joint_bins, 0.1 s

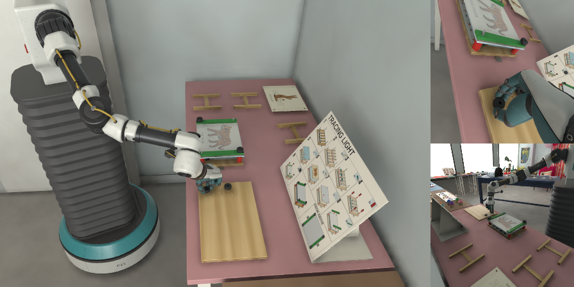R joints 11 59 53 92 -63 -68, 367 -628 29, 0 0 -100, 90 43 0, 18, tips 15 28 124, 24 60 126, 7 61 124, -10 40 61, -21 40 54. Torso joints 446. Base. Camera 51 -1410 906, 32 71 -62, 91 -40 1

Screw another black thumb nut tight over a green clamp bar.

127 129 129 128 128 129 7 128 128 128 128 128 128 127 128 129 128 128 128 128 128 127 128 128 128 128
